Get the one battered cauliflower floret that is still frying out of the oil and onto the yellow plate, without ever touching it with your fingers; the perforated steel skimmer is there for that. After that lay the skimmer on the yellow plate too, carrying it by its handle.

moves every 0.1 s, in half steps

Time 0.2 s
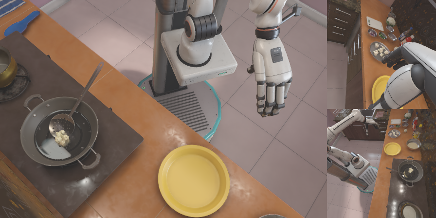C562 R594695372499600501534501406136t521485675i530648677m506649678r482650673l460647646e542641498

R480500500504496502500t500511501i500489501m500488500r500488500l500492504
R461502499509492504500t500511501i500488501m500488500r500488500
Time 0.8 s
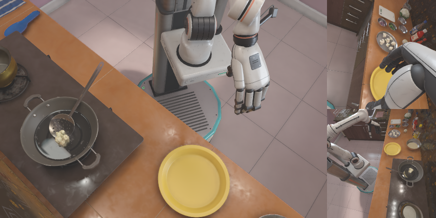C562 R576696373492599514545516412100t522506677i530627678m506627678r482627673l461637651e551638493

R393510500526478515500t500512500i500489500m500488500r500488500l500494503
R393512500528478516500t500510500i500489500m500488500r500488500l500493503
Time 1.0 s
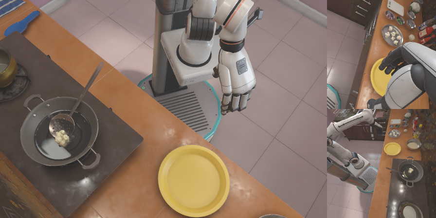C562 R561697374484596524553529420081t521515677i530618678m506618678r482618673l461633653e554637487

R395512501528478516500t500510500i500489500m500488500r500488500l500491503
R395512501528478516500t500509500i500488500m500488500r500488500l500489502
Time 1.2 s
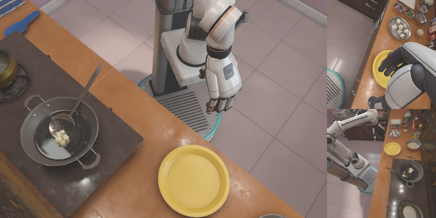C562 R549699374477592532558539428068t521521677i530611678m506610678r482610673l461627655e554635479

R395512501528476516500t500509500i500488500m500488500r500488500l500488501
R397514502530476517500t500509500i500494500m500495500r500495500l500489500
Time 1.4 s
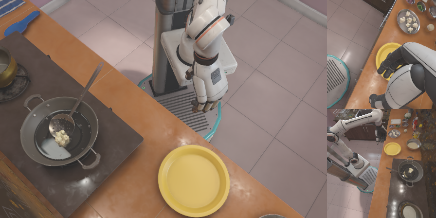C562 R537700375469587538562549438055t521526677i530603678m506602678r482602673l461618656e554635471

R400514505530476517500t500503500m500499500r500496500l500490499
R404514507530476517500t500506499i500494499m500497499l500488499
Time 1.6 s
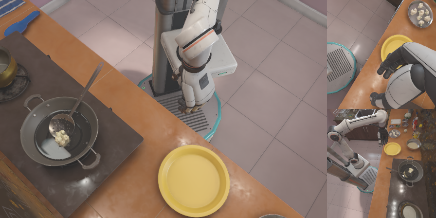C562 R526701376461581544564558449052t521529677i530603678m506602678r482601673l461611655e552635463

R406514506529476519500t500501500i500497500m500497500l500501500
R408514506529476519500t500503500i500498500l500499500
